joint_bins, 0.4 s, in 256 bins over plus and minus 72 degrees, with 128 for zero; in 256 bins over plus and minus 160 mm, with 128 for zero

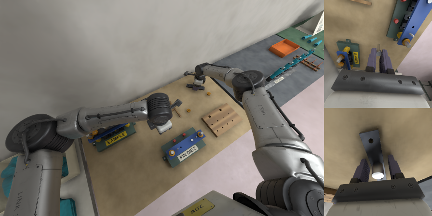R joints 78 41 -119 43 112 -58 -54, 614 -497 15, 0 -1 -100, 80 -61 1, 48. L joints 85 6 -89 111 85 -92 21, 363 -81 231, 1 0 -100, -99 -11 -1, 12. Torso joints 370. Base. Head -24 62. Camera 218 -26 700, 42 -19 -89, -41 -91 0

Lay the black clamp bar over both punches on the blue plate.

128 128 128 128 128 128 128 23 128 128 128 128 128 128 128 1 128 128 128 128 128 128
